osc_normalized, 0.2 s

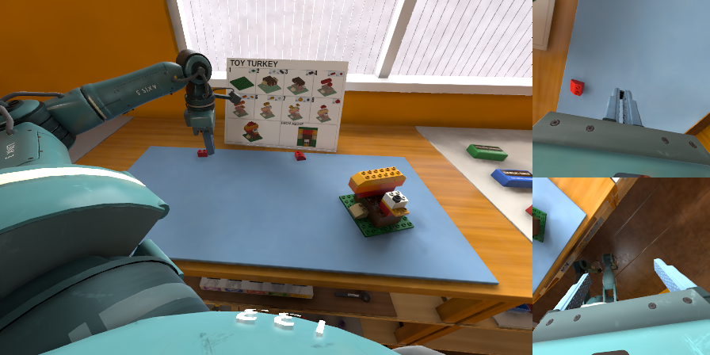R 359 -319 300, 0 0 -100, 0 -100 0, 110. L 384 477 100, 0 1 -100, -69 -72 -1, 8. Base. Head 38 41. Camera 96 52 416, 59 46 -66, 61 -79 0

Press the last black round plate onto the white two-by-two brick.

[0.000, 0.000, 0.000, 0.000, 0.000, 0.000, -1.00, 0.097, -0.352, 0.051, -0.004, 0.001, 0.007, 0.99, 0.000, 0.000, 0.000, 0.000, 0.000]
